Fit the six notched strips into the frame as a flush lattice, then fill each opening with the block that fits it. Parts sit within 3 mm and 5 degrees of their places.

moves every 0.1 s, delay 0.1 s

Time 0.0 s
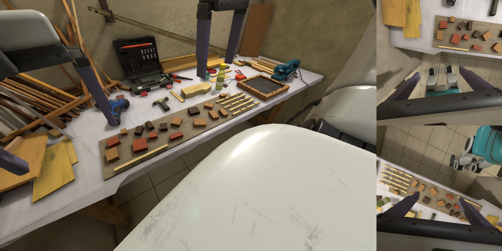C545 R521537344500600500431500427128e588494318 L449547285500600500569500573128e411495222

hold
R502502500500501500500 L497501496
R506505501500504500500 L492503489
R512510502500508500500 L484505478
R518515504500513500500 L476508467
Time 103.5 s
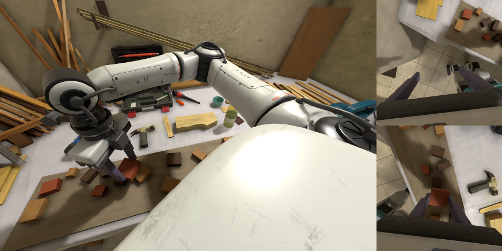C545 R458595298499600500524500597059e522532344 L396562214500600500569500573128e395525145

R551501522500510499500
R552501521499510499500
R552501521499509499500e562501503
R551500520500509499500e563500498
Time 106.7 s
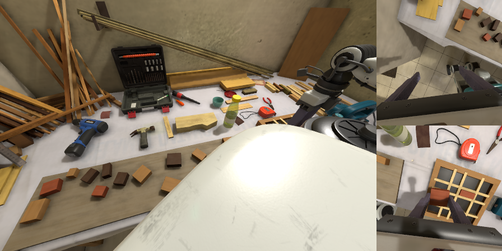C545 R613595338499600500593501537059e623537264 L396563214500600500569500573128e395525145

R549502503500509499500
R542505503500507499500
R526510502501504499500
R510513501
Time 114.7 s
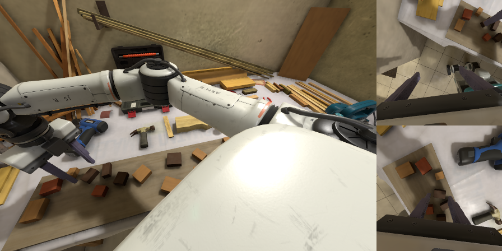C545 R413602296501600500530500595057e485536318 L396563214500600500569500572128e395524145

hold
hold
R501509500
R501518500
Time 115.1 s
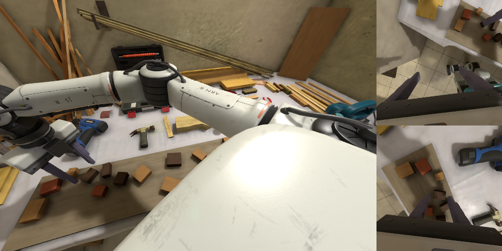C545 R413603296501600500530500595057e485537319 L396563214500600500569500573128e395524145

R500518500
R500513500
R500507500
R500503500
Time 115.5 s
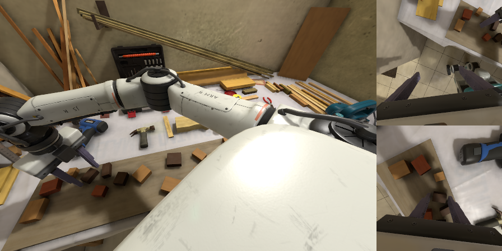C545 R413609296501600500530500596057e485540319 L396563214500600500569500573128e395524145

hold
R500500500500500500460
R500500500500500500460
R500500500500500500460
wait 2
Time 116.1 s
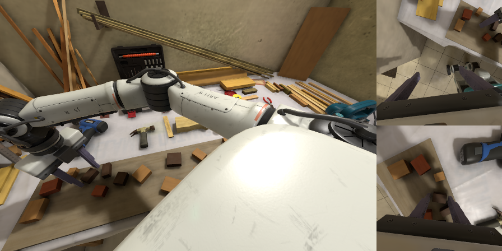C545 R413610296501600500530500595044e485540319 L396563214500600500569500573128e395524145

R500500500500500500460
R500500500500500500490
R500500500500500500490
R500500500500500500490
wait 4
R500490500
R502479501
R513471504500499500500
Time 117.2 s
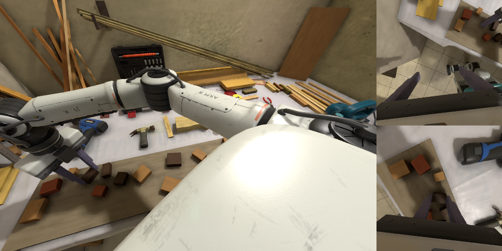C545 R413607296500600500530500596044e485537319 L396563214500600500569500573128e396524145

R527470508500498500500
R540477513500497500500
R549487516500496499500
R552495516499496499500
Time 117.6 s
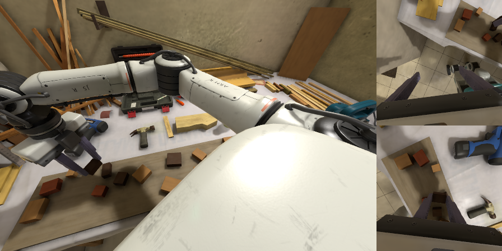C545 R427596301499600501526500597044e499533332 L396563214500600500569500573128e396524145

R553499516499496499500
R553500517500496498500
R553500517500496498500
R553501516500496499500
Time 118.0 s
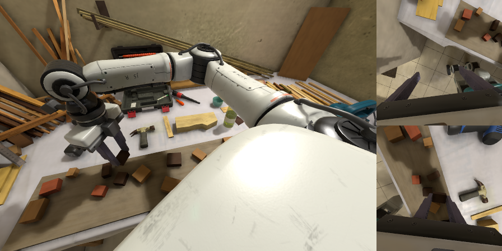C545 R449595308500600500520500598044e519533343 L396563214500600500569500573128e396524145

R554501516499496499500
R554501516499495499500
R553501517500495499500
R553501517500496498500
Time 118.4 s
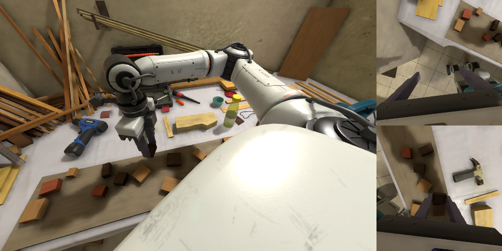C545 R473595315499600500513500599044e544535347 L396563214500600500569500573128e396524145

R553501516500496498500
R553500516500496499500e561500491
R553500517500496499500e562498484 Le499501500
R552500517500496499500
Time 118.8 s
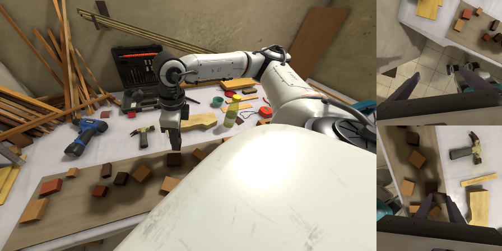C545 R496596322500600500507500600044e571536343 L396564214500600501569500572128e395525144

R552501516500496499500
R552500516500496499500
R553500516500496499500
R552500517500496499500
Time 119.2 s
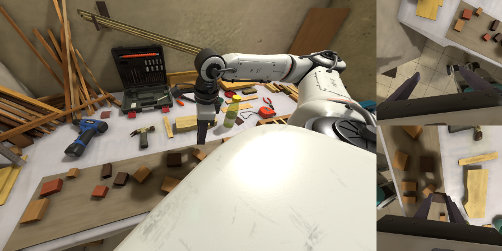C545 R519596329500600500501500600044e596536328 L396563214500600500569500573128e395525145

R552500517500495499500
R552500517500495499500e537503455
R552500516500496499500e530504455
R552500517500496499500e525503457
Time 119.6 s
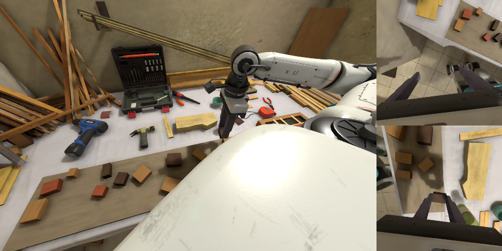C545 R542596336500600500494500600044e613537308 L396563214500600500569500573128e395525145

R553499517501496499500e519503459 Le500499500
R553500516501496499500e515503462
R552500516500495499500e511502469
R552500517500495499500e508502474
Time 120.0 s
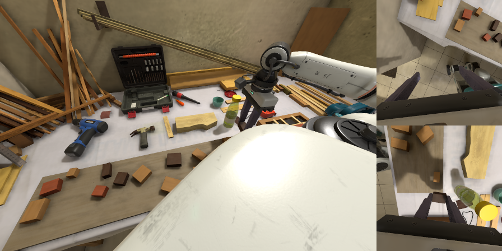C545 R565596343500600500488500599044e620539291 L396563214500600500569500573128e395526145

R552500517500496499500e505500480
R552500517501496499500e503500485
R552500517501496499500e502501489
R551500517500496499500e502500492
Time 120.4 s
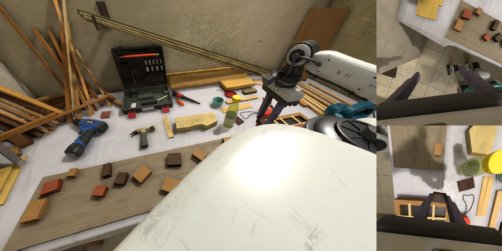C545 R588596350500600500482500598044e622539283 L396563214500600500569500573128e395525145

R551500516500495499500e501497496
R548502515501496499500e500499499
R541505514501497499500e499501504
R525510509e500501502
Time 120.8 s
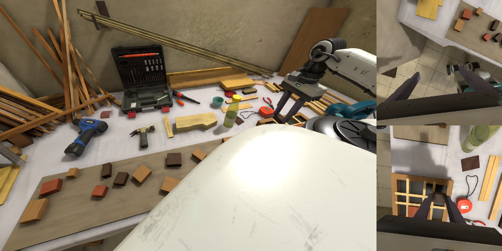C545 R610597357500600500476500597044e622539283 L396563214500600500569500573128e395525145

R509513504500498499500
R501508501
R499502501
hold
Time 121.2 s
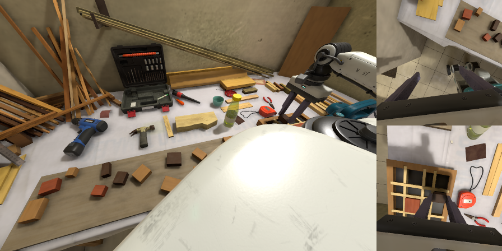C545 R614599358501600500474500597044e622538284 L396562214500600500569500573128e395525145

hold
hold
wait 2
R500502501501501501500
R501503502
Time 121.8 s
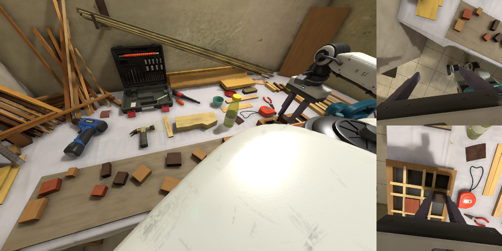C545 R614600358501600501475500597044e622538283 L396562214500600500569500573128e395525145

R502504501
R501506500
R500506500
R500506500
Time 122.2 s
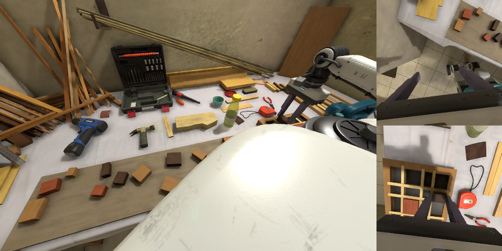C545 R614602359500600501475499597044e622539283 L396562214500600500569500573128e395525145

R500507500
R500508500
R500507500
R500506500
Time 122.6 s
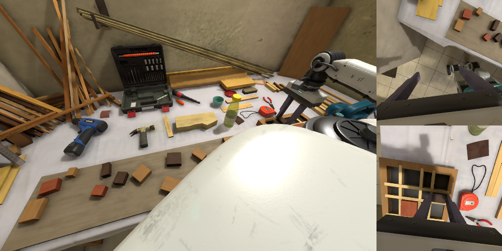C545 R614605359500600501475499597044e622539283 L396562214500600500569500573128e395525145

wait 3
R500501500500500500510
R500501500500500500509
hold
hold
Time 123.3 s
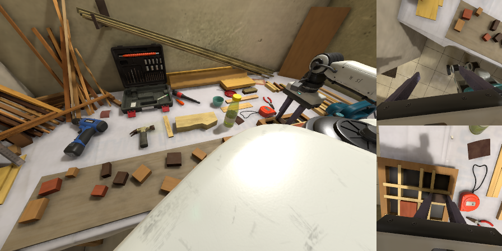C545 R614606359500600501475499597049e622539283 L396562214500600500569500573128e395525145

hold
hold
R500495500
R500486500
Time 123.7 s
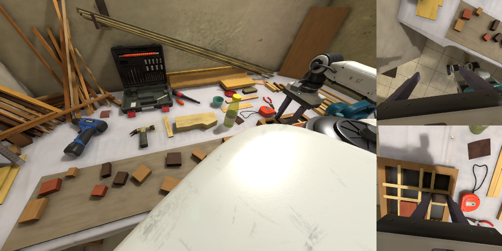C545 R614606359500600501475499597053e622539283 L396562214500600500569500573128e395525145

R500485500
hold
R500499500
hold
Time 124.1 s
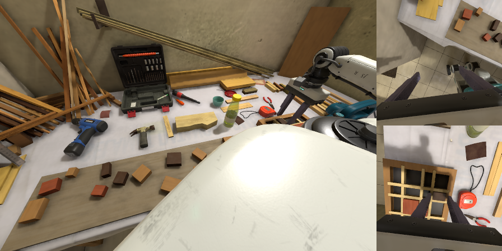C545 R614601359500600501475499597053e622538283 L396562214500600500569500573128e395525145

hold
R494495497e500504499
R486492494
R473493488
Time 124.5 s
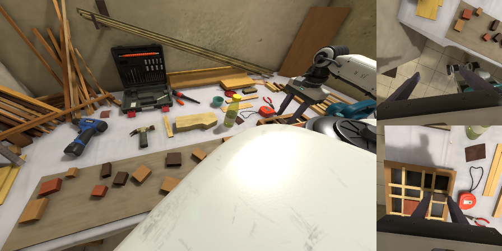C545 R611600357500600501475499597053e622539283 L396562214500600500569500573128e395525145

R461496481500499500509
R454498478e501500493
R452499478e500502498
R452500479e499503503
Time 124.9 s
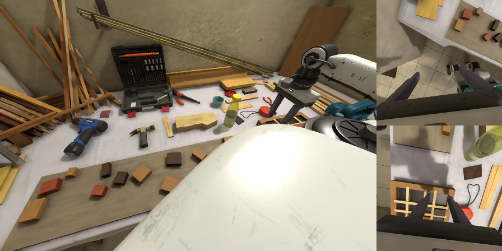C545 R593598349501600501474499597062e622538279 L396562214500600500569500573128e395525145

R451500479499499501500e499501507
R450501479e498500512
R451501480e497501517
R451500481500499501500e496500521
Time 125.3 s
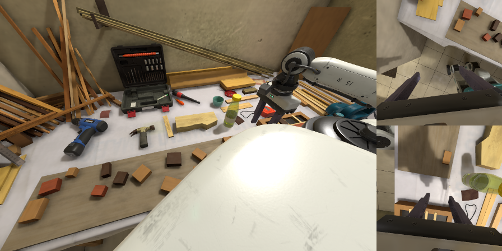C545 R571598340501600501473499596062e621538284 L396562214500600500569500573128e395525145

R450499481e493499528
R450500481499499501500e489498536
R450501483e485498542
R449500488499499501500e478498549
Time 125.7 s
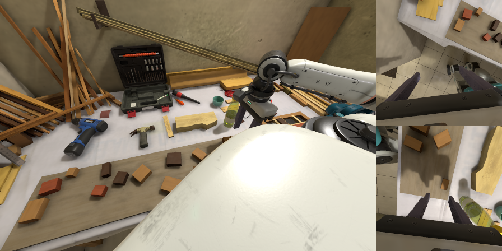C545 R549598332501600501472499596062e617538300 L396562214500600500569500573128e395525145

R448500492e470498554
R448500491
R449500488500499501500
R450500483
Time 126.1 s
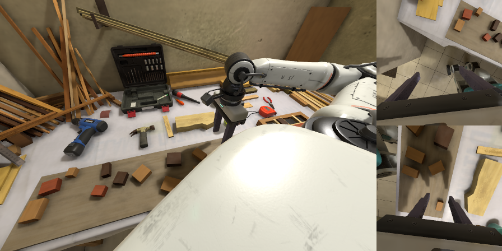C545 R527598328501600501471500596062e601537324 L396562214500600500569500573128e395525145

R451500479
R452500478
R453500478499499500500
R451500481e439497526 Le500500500
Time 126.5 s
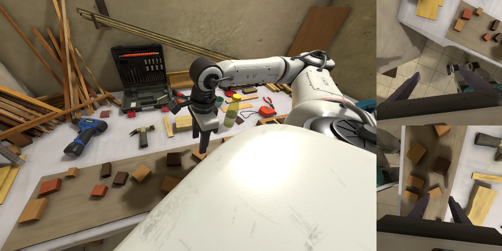C545 R506598318501600501470500595062e576537341 L396562214500600500569500573128e395525145

R450500484500499501500
R449499486
R448500487500499501500
R448500488
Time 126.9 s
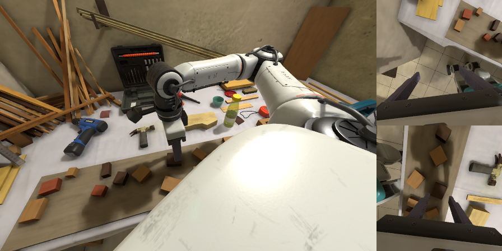C545 R483598312501600501469500595062e548536347 L396562214500600500569500573128e395525145

R449500488499499501500
R449500488e449497493
R448500489500499501500
R448500490
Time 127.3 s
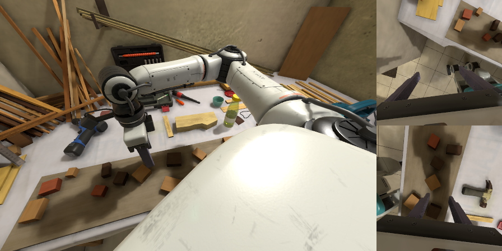C545 R461598307501600500468501595062e525535345 L396562214500600500569500573128e395525145

R448500490500499501500
R448500491
R449500492500499501500
R453501493
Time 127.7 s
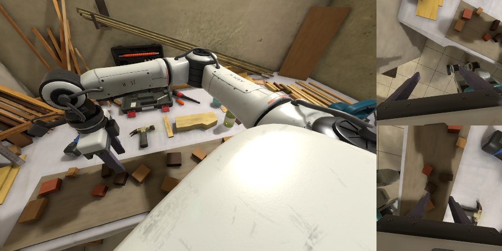C545 R438598303502600500467501594062e504535336 L396562214500600500569500573128e395525145

R459502495
R474506497501499502500
R489510500
R497507502
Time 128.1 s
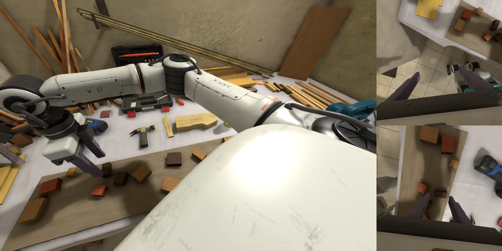C545 R426601301501600500466500594062e495536329 L396562214500600500569500572128e395525145

hold
R500501500
hold
hold
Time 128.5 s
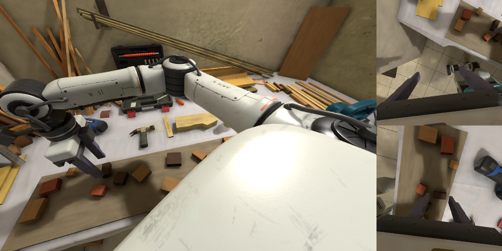C545 R426602301500600500466500594062e495536329 L396562214500600500569500573128e395525145

hold
R501509501500498500500
R502517501500496500500
R502518501
R500512501
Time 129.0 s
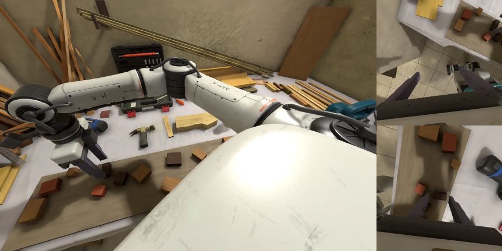C545 R426606301500600500463500593062e496539330 L396562214500600500569500573128e395525145

R500507500
hold
hold
R500500500500500500460
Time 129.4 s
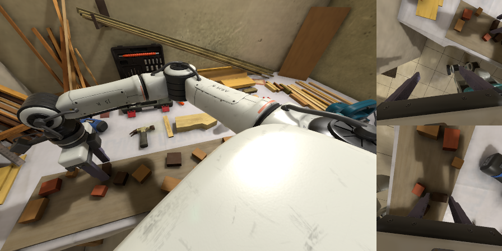C545 R426609301500600500463500593062e496540330 L396562214500600500569500573128e395525145

R500500500500500500460
R500500500500500500460
hold
R500500500500500500460
R500500500500500500490
R499500500500500500490
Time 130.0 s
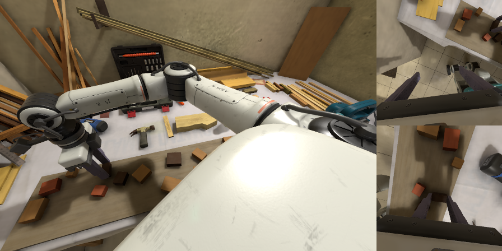C545 R426609301500600500463500593049e496540330 L396562214500600500569500573128e395525145

R499500500500500500490
R500500500
hold
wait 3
R500490500
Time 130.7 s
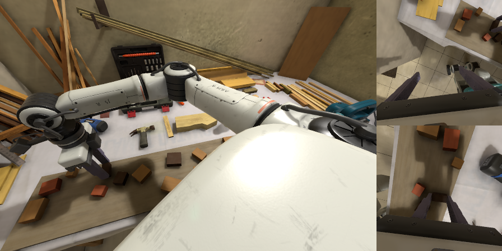C545 R426609301500600500463500593049e496540330 L396562214500600500569500573128e395525145

R502480500500501500500
R513472503500504500500
R527470507500507499500
R541477511499511499500
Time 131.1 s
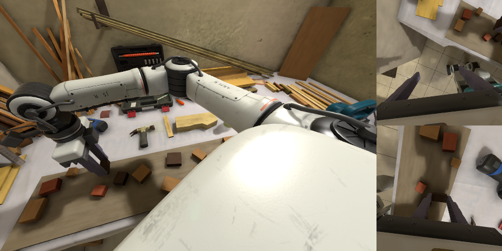C545 R430600302500600501466499594049e501535333 L396562214500600500569500573128e395525145

R549487512499513499500
R553495512500514499500
R553498512500514499500
R553500513499515499500
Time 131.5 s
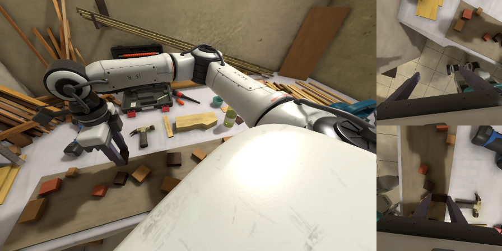C545 R451595307499600501485499599049e520534343 L396562214500600500569500573128e395525145

R554501513499515499500
R554501513500515499500e554498509
R554500513500514499500
R554500513499514499500
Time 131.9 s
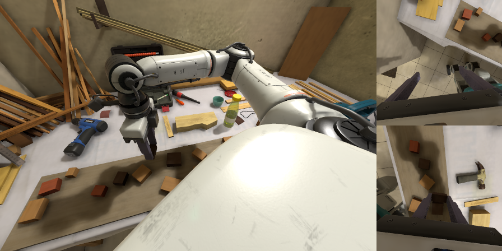C545 R474594313499600501508500600049e545533347 L396562214500600500569500573128e395525145

R554501513499515499500
R554501513500515498500
R553500513500514498500
R553500513500514499500
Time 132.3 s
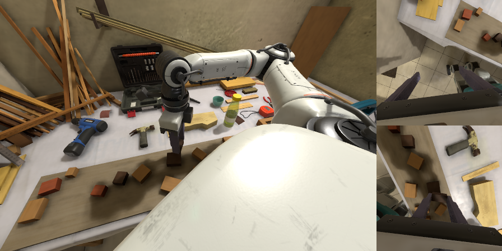C545 R498594318500600500529500596049e572535343 L396562214500600500569500573128e395525145

R553501514500515499500
R552500517500514499500
R550500520500514499500
R551500519500514499500
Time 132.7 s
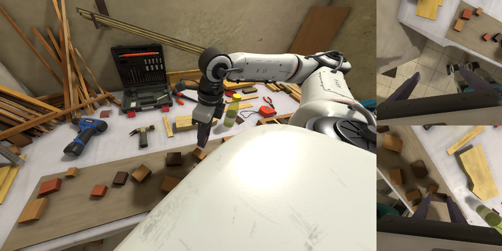C545 R521594325500600500549500587049e598536326 L396562214500600500569500573128e395525145

R553500515500514499500
R554500509500514500500e539506445 Le500499500
R554500505501515499500e534508443
R553500507501515499500e524506447
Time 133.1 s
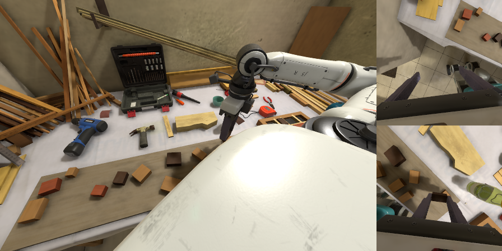C545 R544595331499600499567501574049e616539302 L396562214500600500569500573128e395525145

R553500511500514499500
R553500513500514499500e513492456
R553500513500514499500
R553500513500514499500
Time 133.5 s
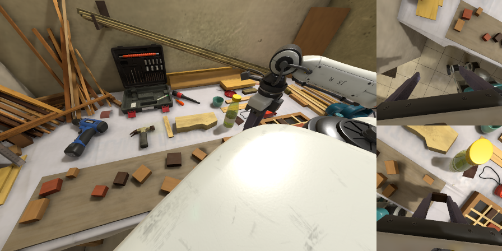C545 R567596335500600499581501558049e622538282 L396563214500600500569500573128e395525145

R553500513500515499500
R553500513501515499500e502500480
R552500513501514499500e501502485
R548502512500513499500e501501492
